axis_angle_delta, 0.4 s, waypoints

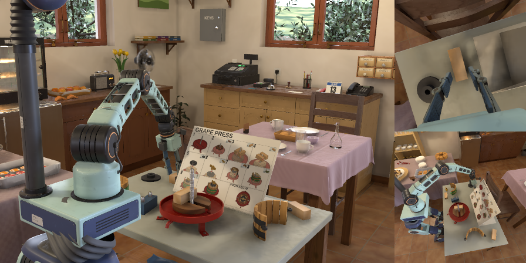R 686 257 55, 24 -1 -97, -2 -100 0, 50. Base. Camera -727 -914 674, 78 58 -23, 60 -80 1

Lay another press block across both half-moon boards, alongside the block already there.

position: -0.1 0.0 -0.8; rotation: 0.21 -0.97 0.07 0.3
base: 0.0 0.0 0.0
